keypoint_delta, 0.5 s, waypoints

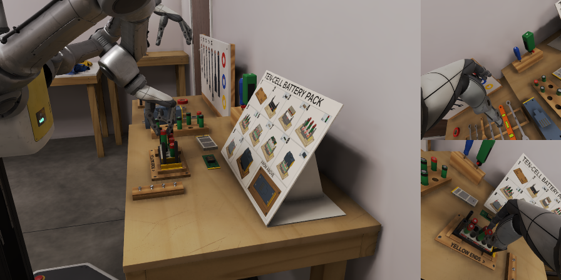R -148 337 951, 1 100 -1, 98 -1 21, 5, tips 16 36 134, 18 64 135, 7 48 68, -11 47 60. L -151 122 1405, 0 100 0, -98 0 -21, 104, tips 9 10 133, 25 -112 135, 6 -113 135, -11 -113 131. Base. Camera 448, -1 36 93, 100 2 0

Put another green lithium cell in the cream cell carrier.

R500514502506500499497499497t504517495i502485495m500500500r500500500 L500500500500500500500500500 B500500500
